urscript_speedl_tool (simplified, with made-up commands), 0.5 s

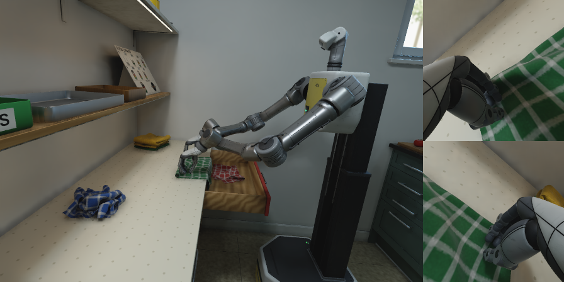R -95 491 1407, -3 100 0, -100 -3 1, 11, tips 16 37 134, 25 64 135, 7 64 135, -11 64 131. L -95 491 1173, -3 100 0, 100 3 -8, 10, tips 16 -38 134, 24 -63 135, 6 -64 135, -11 -64 131. Base. Camera 1313, 2 26 97, 100 -7 0

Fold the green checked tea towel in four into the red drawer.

right: speedl(in_tool([0.000, 0.000, 0.010, 0.00, 0.00, 0.00]), a=5)
right: rq_move(229)
right: set_thumb([0.000, 0.000, 0.000])
right: set_index([0.000, 0.000, 0.000])
right: set_middle([0.000, 0.000, 0.000])
right: set_ring([0.000, 0.000, 0.000])
left: speedl(in_tool([0.000, 0.001, 0.011, 0.00, 0.00, 0.00]), a=5)
left: rq_move(231)
left: set_thumb([0.000, 0.000, 0.000])
left: set_index([0.000, 0.000, 0.000])
left: set_middle([0.000, 0.000, 0.000])
left: set_ring([0.000, 0.000, 0.000])
set_base([0.000, 0.000, 0.000])
